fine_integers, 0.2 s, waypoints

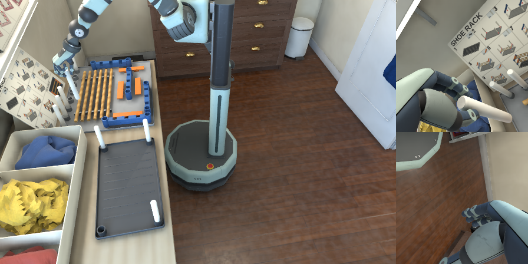R -97 -347 557, -15 -52 -84, 96 12 -25, 81, tips 13 -10 103, 18 89 104, 3 90 105, -11 90 102. L 515 411 1132, 0 1 -100, -87 -49 -1, 14, tips 13 -24 104, 20 -51 106, 6 -50 105, -9 -36 47. Base. Camera -108 1344 1854, 6 -67 -74, -100 -9 0
-9658,-34667,55714,17875,21776,-7618,8060,1254,-1036,10329,1775,8900,10427,331,8963,10528,-1055,8991,10218,51545,41112,113222,-27081,15781,17,1363,1264,-2409,10449,2000,-5062,10573,562,-5002,10517,-852,-3563,4747,0,0,0

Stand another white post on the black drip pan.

-9647,-34717,55740,17867,21774,-7637,8060,1251,-1033,10330,1776,8897,10428,329,8961,10529,-1056,8988,10219,51575,41037,113261,-27077,15796,4,39,1319,-3217,10252,1900,-4522,10356,545,-4690,10396,-849,-3527,4779,979,5050,1045
